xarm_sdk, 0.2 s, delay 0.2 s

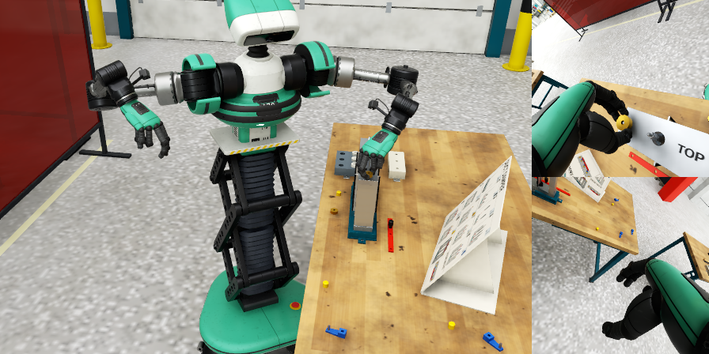R 311 -428 351, -2 -1 -100, 82 57 -2, 68, tips 15 5 124, 24 88 125, 6 88 125, -9 40 66, -21 39 59. L 455 181 225, -1 -1 -100, -28 96 -1, 18, tips 15 -30 124, 24 -64 125, 7 -63 125, -10 -42 56, -22 -42 51. Base. Camera 1678 -653 1012, -81 33 -49, 38 93 0
right.set_servo_cartesian([310.7, -428.1, 351.1, -178.8, -0.1, 124.9])
right.set_gripper_position(602)
right.move_thumb(15.1, 5.4, 124.4)
right.move_index(24.1, 88.3, 125.4)
right.move_middle(6.1, 88.5, 125.2)
right.move_ring(-9.5, 39.9, 66.1)
right.move_little(-21.1, 38.6, 59.4)
left.set_servo_cartesian([455.4, 181.1, 224.7, -179.4, -0.7, -163.6])
left.set_gripper_position(158)
left.move_thumb(15.3, -30.5, 124.1)
left.move_index(23.6, -63.8, 125.0)
left.move_middle(6.6, -62.9, 124.9)
left.move_ring(-10.3, -42.1, 56.0)
left.move_little(-21.9, -41.7, 51.1)
base.move(0.0, 0.0, 0.0)

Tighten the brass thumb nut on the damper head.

right.set_servo_cartesian([310.9, -428.7, 350.7, -178.8, -0.2, 124.9])
right.set_gripper_position(600)
right.move_thumb(15.0, 5.6, 124.4)
right.move_middle(6.2, 88.3, 125.1)
right.move_ring(-9.5, 39.8, 66.1)
right.move_little(-20.5, 38.7, 58.9)
left.set_servo_cartesian([455.7, 179.6, 224.2, -178.8, -0.6, -217.6])
left.set_gripper_position(26)
left.move_thumb(16.4, -44.8, 120.1)
left.move_index(22.8, -57.4, 123.4)
left.move_middle(6.4, -58.5, 123.3)
left.move_ring(-10.6, -42.3, 55.6)
left.move_little(-21.3, -41.0, 51.4)
base.move(0.0, 0.1, 0.0)
